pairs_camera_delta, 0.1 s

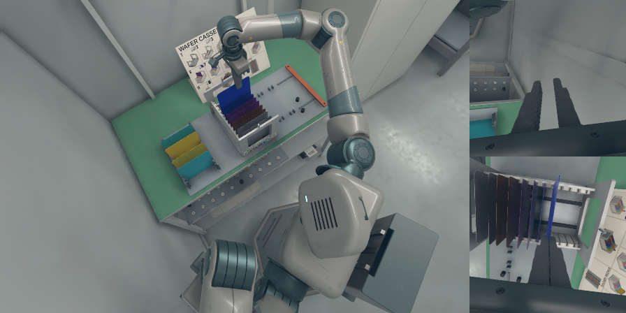R 14 -292 1006, 11 37 92, -53 -76 37, 0. L -84 301 589, -30 51 81, -59 57 -58, 20. Base. Camera 1948, -12 -37 -92

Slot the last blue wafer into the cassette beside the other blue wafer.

R: position x=+1 y=+4 z=+10 | L: position x=+0 y=+0 z=+0 rotation rx=+0.1 ry=+0.0 rz=+0.0 | base forward=+0 left=+0 turn_left=+0.0
